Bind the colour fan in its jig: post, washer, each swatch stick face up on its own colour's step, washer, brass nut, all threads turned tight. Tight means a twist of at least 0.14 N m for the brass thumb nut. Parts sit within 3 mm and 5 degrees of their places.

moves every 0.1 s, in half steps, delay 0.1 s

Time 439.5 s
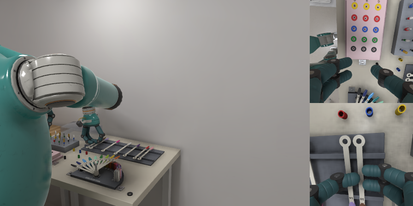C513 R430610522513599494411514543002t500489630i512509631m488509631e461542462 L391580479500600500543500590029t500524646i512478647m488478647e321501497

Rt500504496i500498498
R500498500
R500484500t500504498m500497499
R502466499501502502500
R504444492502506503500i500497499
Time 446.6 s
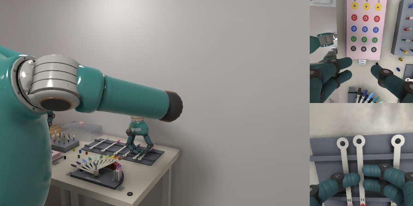C513 R486610497506600497410507543002t500490630i512509631m488509631e510542430 L391580479500600500543500590029t500524646i512478647m488478647e321501497

Rt500503497i500498498m500498498
hold
R500492500500502500500t500504497i500496498m500497499
R500474500500504500500t500505497
R497450495503510501500e512470497
R489432484503518501500
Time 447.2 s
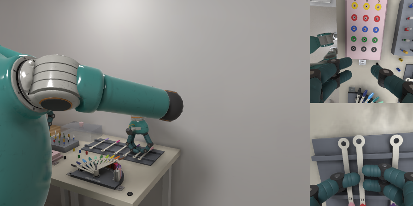C513 R486609497506600496411507544002t500490630i512509631m488509631e511541430 L391580479500600500543500590029t500524646i512478647m488478647e321501497

R472438459501526502500
R449464429502530503500
R435486406502530503500
R430496398502528503500
R430500398502528503500
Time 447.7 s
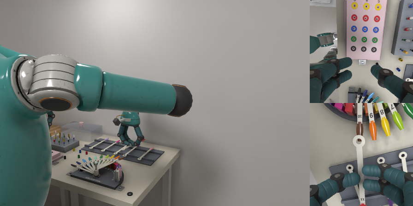C513 R476596483503600498423504564002t500490630i512509631m488509631e517536422 L391580479500600500543500590029t500524646i512478647m488478647e321501497

R432500401502528503500
R445504419502524503500
R461510447499516503500
R478510471498508501500
hold
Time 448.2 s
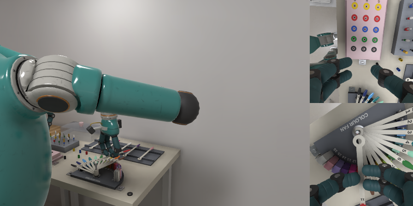C513 R461596461501600501438500579002t500490630i512509631m488509631e519539414 L391580479500600500543500590029t500524646i512478647m488478647e321501497

R499502498
hold
hold
R501506502
R501510502
R500516500
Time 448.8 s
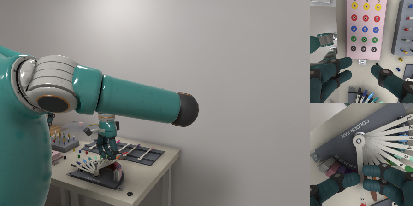C513 R459598459500600500440500580002t500490630i512509631m488509631e519540414 L391580479500600500543500590029t500524646i512478647m488478647e321501497

R500522500
R500526500
R500524500
R499516498
hold
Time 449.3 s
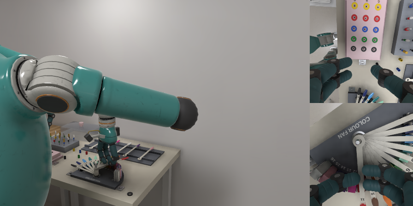C513 R459603459500600499440501580002t500490630i512509631m488509631e519543414 L391580479500600500543500590029t500524646i512478647m488478647e321501497

R500500500
hold
Rt500504498i500497499
Rt500501499i500499499m500499499
Rt500499500i500501500m500501500
Rt500498500i500502500m500502500
